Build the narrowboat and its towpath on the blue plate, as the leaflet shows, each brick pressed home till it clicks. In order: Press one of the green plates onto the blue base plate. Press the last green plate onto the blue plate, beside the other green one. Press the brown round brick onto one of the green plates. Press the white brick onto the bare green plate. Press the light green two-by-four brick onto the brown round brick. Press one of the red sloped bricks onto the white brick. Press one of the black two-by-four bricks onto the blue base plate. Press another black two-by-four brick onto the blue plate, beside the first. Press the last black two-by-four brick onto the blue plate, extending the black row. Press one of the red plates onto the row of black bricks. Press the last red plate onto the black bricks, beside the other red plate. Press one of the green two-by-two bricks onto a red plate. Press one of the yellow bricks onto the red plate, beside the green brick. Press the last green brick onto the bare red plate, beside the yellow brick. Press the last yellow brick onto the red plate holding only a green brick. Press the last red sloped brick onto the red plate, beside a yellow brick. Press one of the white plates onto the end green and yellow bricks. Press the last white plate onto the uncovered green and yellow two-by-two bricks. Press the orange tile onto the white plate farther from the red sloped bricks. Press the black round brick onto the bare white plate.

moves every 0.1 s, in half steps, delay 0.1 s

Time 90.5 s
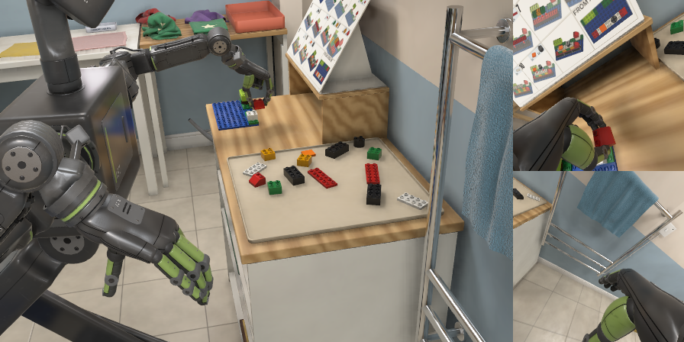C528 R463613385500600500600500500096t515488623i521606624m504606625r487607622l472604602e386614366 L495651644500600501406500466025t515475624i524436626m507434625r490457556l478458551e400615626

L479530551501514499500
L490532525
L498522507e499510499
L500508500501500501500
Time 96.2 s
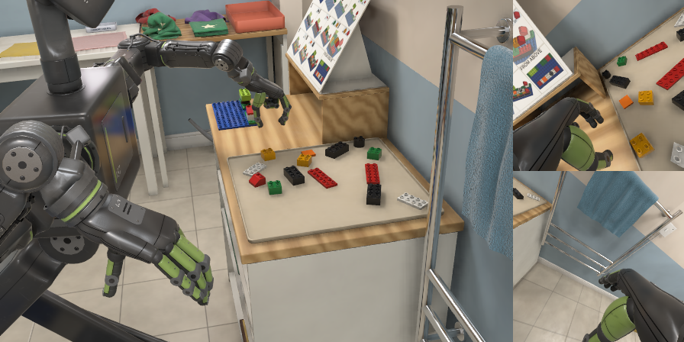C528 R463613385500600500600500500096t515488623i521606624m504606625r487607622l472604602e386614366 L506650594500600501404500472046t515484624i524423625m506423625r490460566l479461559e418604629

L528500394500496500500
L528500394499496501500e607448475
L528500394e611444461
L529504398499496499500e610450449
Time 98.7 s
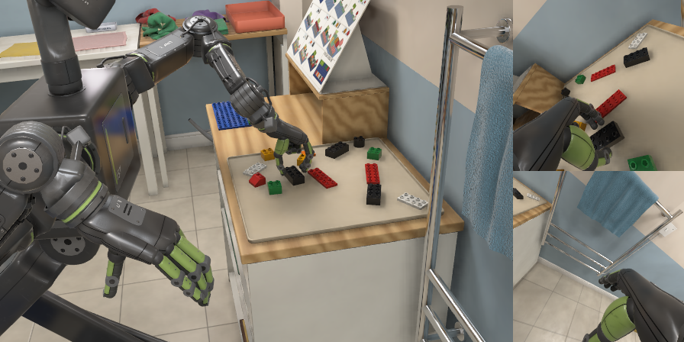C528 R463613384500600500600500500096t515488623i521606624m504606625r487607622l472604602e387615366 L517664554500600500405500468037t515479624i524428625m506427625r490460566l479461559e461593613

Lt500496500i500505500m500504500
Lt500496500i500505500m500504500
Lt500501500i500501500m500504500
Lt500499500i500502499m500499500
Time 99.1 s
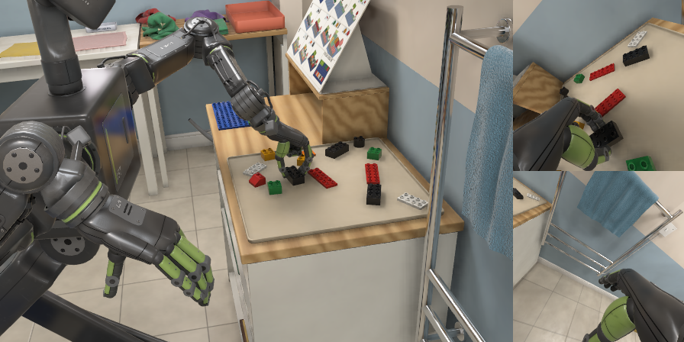C528 R463613384500600500600500500096t515488623i521606624m504606625r487607622l472604602e387615366 L517665554500600500405500468029t515476624i524432626m506431625r490460566l479461559e461593613

Lt501483496i499509498m500506498r500500499l500499499
Lt503467489i498516495m499513495r500500497l500500498
Lt505458481i497522492m499520491l501500497
L500500500i497523491r500500497l501499497
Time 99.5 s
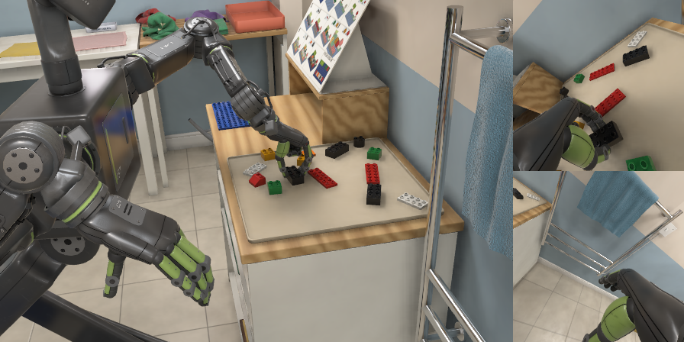C528 R463613384500600500600500500096t515488623i521606624m504606625r487607622l472604602e387615366 L517665554500600500405500468026t515474624i524433626m506433625r490460565l479461558e461593613

L500486500i496524491m499520491r500500497l501499497e500488497
L500462500r500500497e493476501
L498436510r500500497l500500498
L492418524
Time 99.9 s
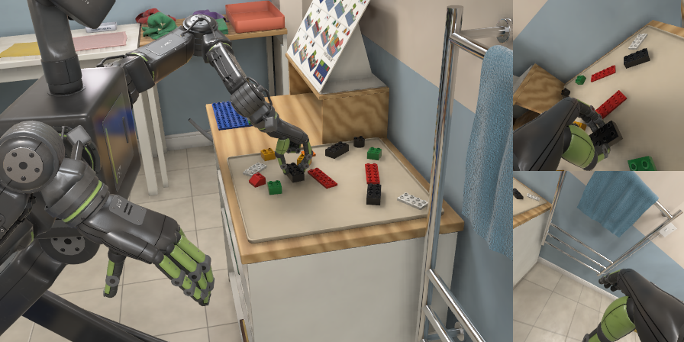C528 R463613384500600500600500500096t515488623i521606624m504606625r487607622l472604602e386615366 L517662554500600500405500469025t515473624i523433626m505433625r490460561l479460555e460591613

L482422549499502501500t505460481r500499497l500500498
L469450576
L463476596500502500500
L461492603500502500500r499499499l500499499
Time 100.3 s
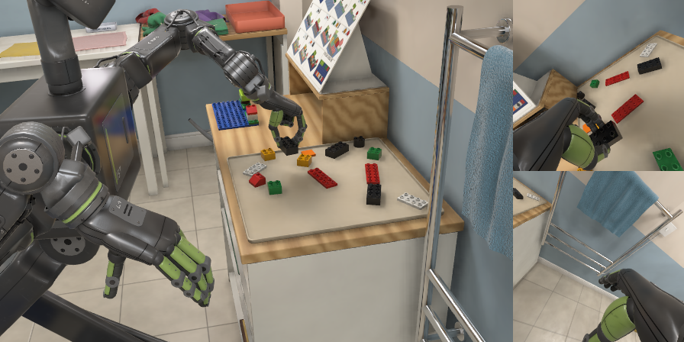C528 R463613384500600500600500500096t515488623i521606624m504606625r487607622l472604602e386615366 L513647564500600500405500469025t515473624i522433626m505433625r490459558l479460552e446590621

L462500604500504500500
L463500602
L463500602500504500500r500499499l500499499
L463500602e401562498
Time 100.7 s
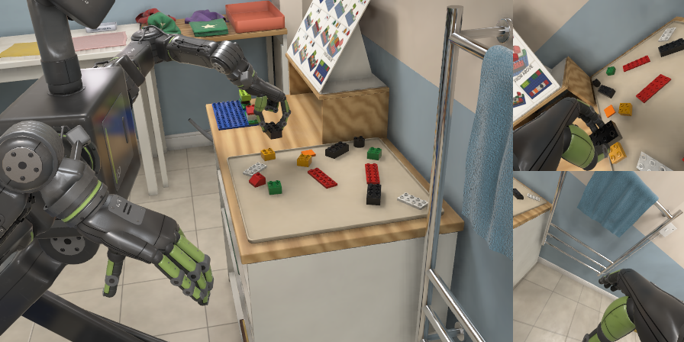C528 R463613385500600500600500500096t515488623i521606624m504606625r487607622l472604602e386615366 L504646586501600500404501471025t515473624i522433626m505433625r490459557l478459551e421602628

L464500603500504500500e413558490
L465500602e424554485
L463502602501504501500e433546483
L463502602501504501500e446536482
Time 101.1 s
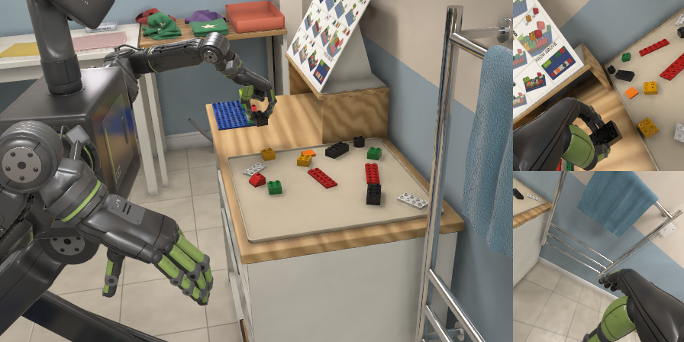C528 R463613385500600500600500500096t515488623i521606624m504606625r487607622l472604602e386615366 L495646609501600500404501473025t515473624i522433626m505433625r490458556l478458551e401615627

L462500604501504501500e455528484
L464498603500504500500e468522486
L464500603500504500500e476518489
L464500603503504500500t504460481r500499500e485512492
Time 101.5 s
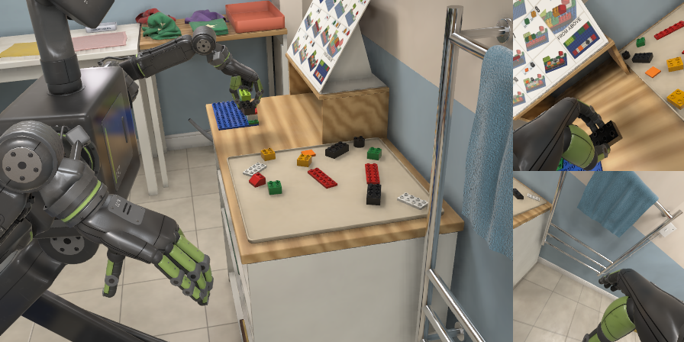C528 R463613385500600500600500500096t515488623i521606624m504606625r487607622l472604602e386615366 L487646631500600500403500476025t515473624i522433626m505433625r490458556l478458551e391621623

L464500603503504500500e490506495
L463498602e500500500
L463498602501502501500e508498503
L464498603501502501500e518492508
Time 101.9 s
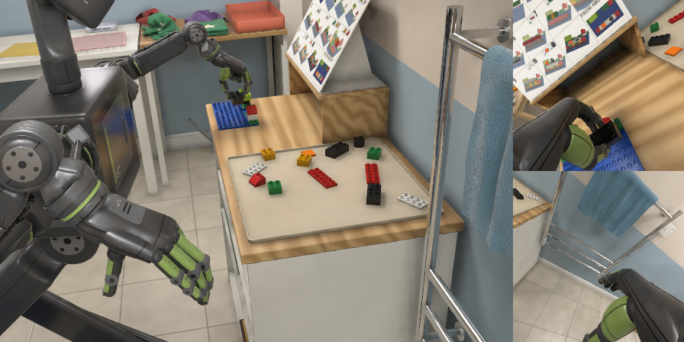C528 R463613385500600500600500500096t515488623i521606624m504606625r487607622l472604602e386615366 L478647653500600500402500479025t515473624i522433626m505433625r490457556l478458551e389623622

L464502603503504500500
L463508602
L466526590
L474552572
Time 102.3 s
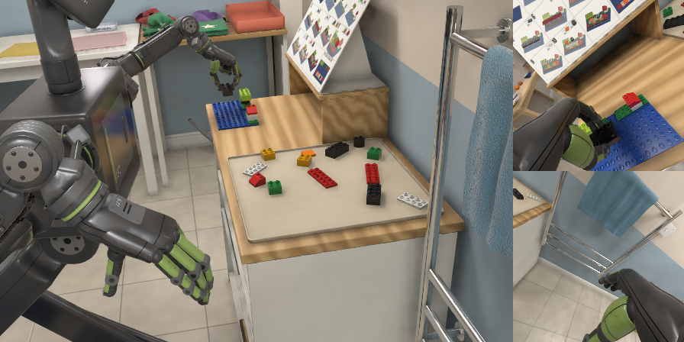C528 R463613385500600500600500500096t515488623i521606624m504606625r487607622l472604602e386614366 L469648678500600500402500481025t515473624i522433626m505433625r490457556l478458551e395619625

L482564546501502501500
L492558521
L500538506
L501516499
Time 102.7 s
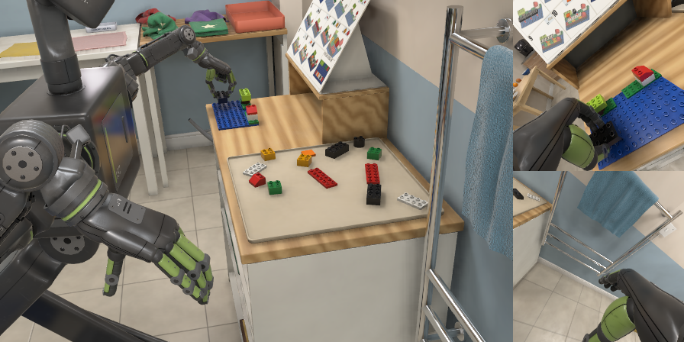C528 R463613385500600500600500500096t515488623i521606624m504606625r487607622l472604602e386615366 L465659687500600500402500482025t515473624i522433626m505433625r490457556l478458551e398619625

Lt503460481
hold
hold
hold
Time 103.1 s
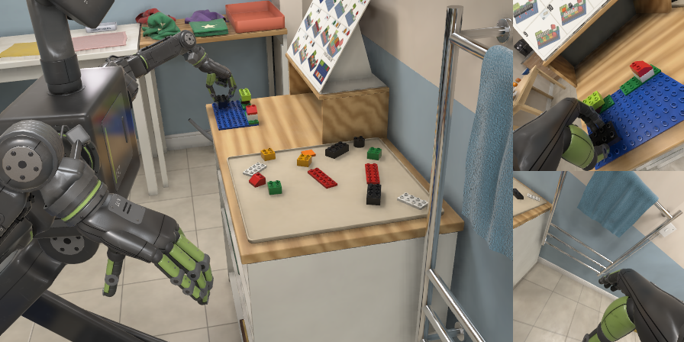C528 R463613385500600500600500500096t515488623i521606624m504606625r487607622l472604602e386615366 L465662687500600501402500482025t513473624i522433626m505433625r490457556l478458551e398620625

hold
hold
L502496496
hold
hold
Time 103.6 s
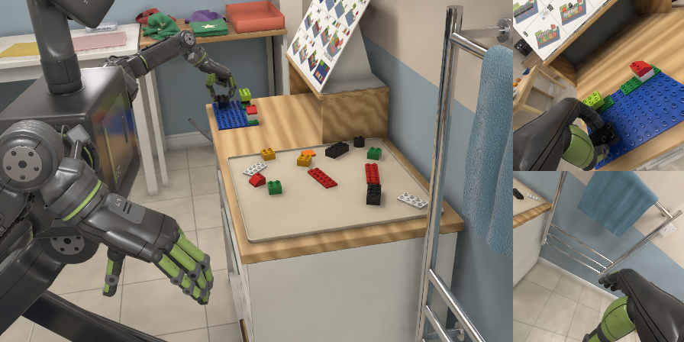C528 R463613385500600500600500500096t515488623i521606624m504606625r487607622l472604602e386614366 L465662686500600501402500482025t513473624i522434625m505433625r490457556l478458551e397620625

hold
L500504497501498499500e496516496
L500510494500496497500e490518492
L502512496
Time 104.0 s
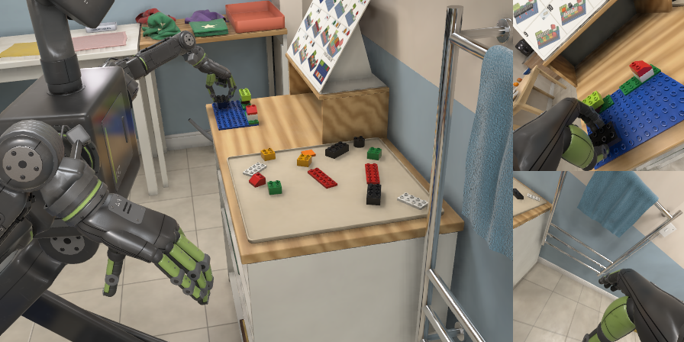C528 R463613385500600500600500500096t515488623i521606624m504606625r487607622l472604602e386614366 L465662686500600501402501481025t513473624i522434625m505433625r490457556l478458551e397621625

L503510503
L504506504
hold
L500504500t506460481
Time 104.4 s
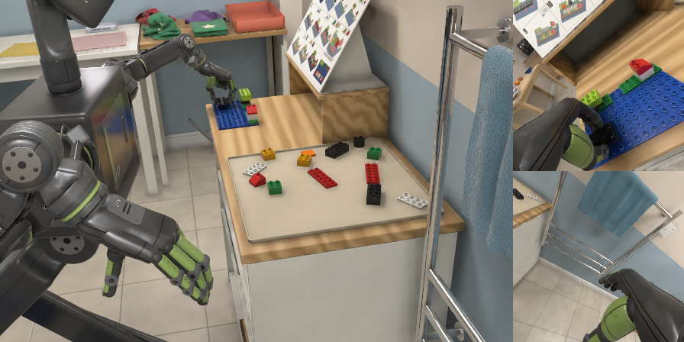C528 R463613384500600500600500500096t515488623i521606624m504606625r487607622l472604602e386614366 L465664686501600501402501480025t513473624i522434625m505433625r490457556l478458551e397622625

L497504500
L497504497
L500504494
L503506494
L503506497
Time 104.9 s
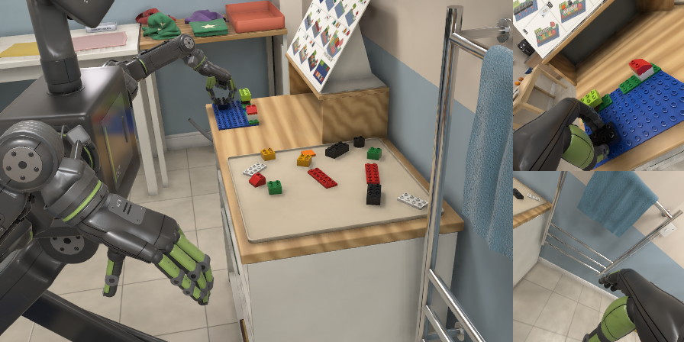C528 R463613385500600500600500500096t515488623i521606624m504606625r487607622l472604602e386614366 L465664686501600501402502480025t513473624i522434625m505433625r490457556l478458551e396622624

L501514499
L500522500
L499530501
L499538501
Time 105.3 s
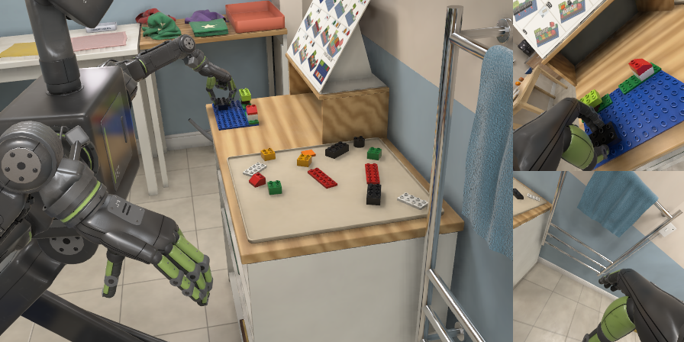C528 R463613384500600500600500500096t515488623i521606624m504606625r487607622l472604602e386614366 L466665686502600501402502480025t513474624i522435625m505434624r490457556l478458551e397622624

hold
hold
L496514501
L496500501
